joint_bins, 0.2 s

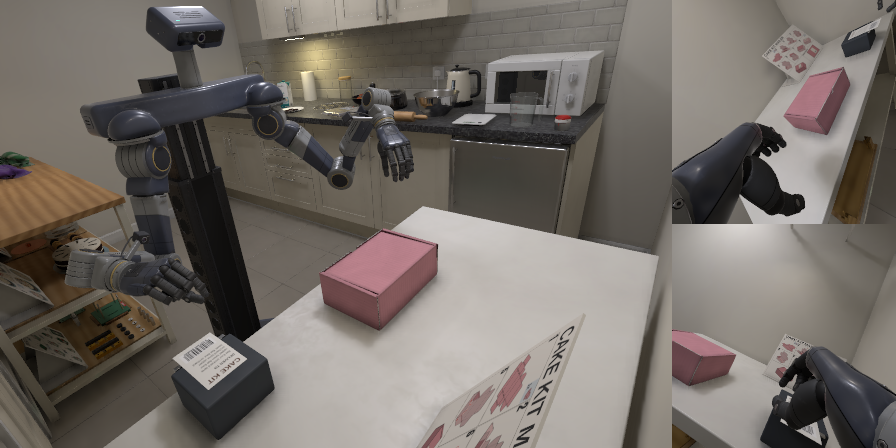R joints 63 17 -14 104 79 -76 -43, 483 -344 135, 61 42 -67, 70 10 70, 5, tips 16 33 122, 17 62 123, 6 43 73, -10 40 65, -21 39 59. L joints 44 50 -22 100 59 -102 -23, 509 268 173, 14 -10 -98, -79 58 -18, 72, tips 15 -3 124, 21 -90 125, 4 -91 125, -13 -91 122, -27 -93 108. Torso joints 553. Base. Camera 1084 -583 546, -62 65 -45, 75 65 -11

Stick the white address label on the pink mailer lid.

134 127 140 98 162 124 95 0 128 128 128 128 128 128 128 128 128 128 129 129 128 128 128 128 128 128 128 128 128 128 193 128 128 128 128 128 128 128 128 128 128 128 128 128 128 128 128 128 128 128
